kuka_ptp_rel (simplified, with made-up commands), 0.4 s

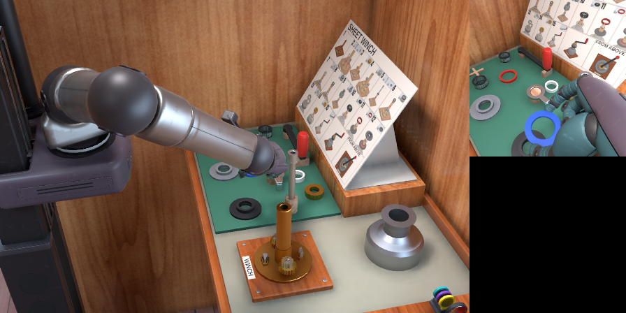R joints 70 67 54 115 -2 26 -52, 427 12 165, -28 50 -82, 87 50 0, 30, tips 15 15 124, 15 76 125, 6 45 63, -10 42 56, -22 42 52. Torso joints 802. Base. Camera 206 -1041 954, 14 81 -57, 98 -19 -3

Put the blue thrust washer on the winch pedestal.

PTP_REL {A1 5.88, A2 -1.24, A3 0.54, A4 -13.31, A5 -0.23, A6 18.36, A7 -2.93}
GRIP(14.3)
